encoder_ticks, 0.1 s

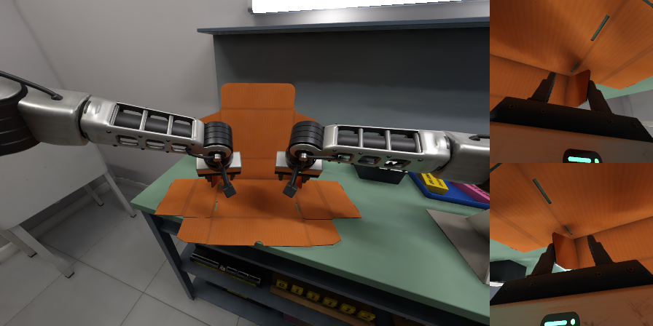R joints 92 37 -94 106 -120 85 83, 521 -149 913, 49 -13 -86, 20 98 -4, 60. L joints 107 21 -113 100 -109 72 92, 525 76 912, 50 10 -86, -15 99 3, 59. Torso joints 348. Base. Head 0 34. Camera 128 0 1239, 82 0 -57, 0 -100 0
3096,2465,977,3258,688,3010,2994,60,3269,2288,763,3185,812,2862,3091,59,348,0,0,2048,2047,2440

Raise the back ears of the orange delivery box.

3096,2465,977,3257,690,3010,2994,60,3268,2288,763,3185,813,2862,3091,60,348,0,0,2048,2048,2439
